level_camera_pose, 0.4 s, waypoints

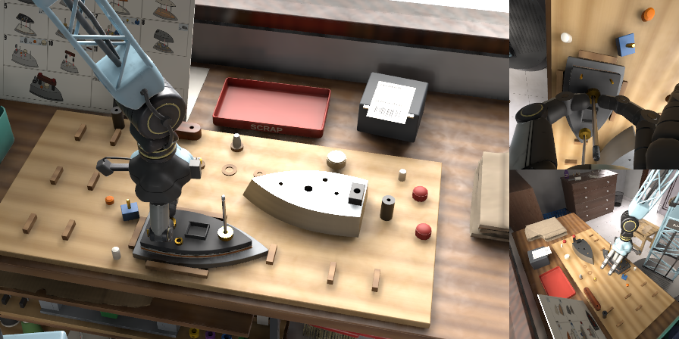R -164 1026 903, 0 100 4, 8 -4 100, 11, tips 0 -19 156, 30 127 154, 0 15 158, -30 126 155. Base. Camera 1088, -1 71 71, 100 2 0
R459756476500600504508496600011t500500500i500500500m500500500r500500500 B500500500

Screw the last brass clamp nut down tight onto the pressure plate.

R459757476504600503581495558014t500499502i500501499m500502502r500499501
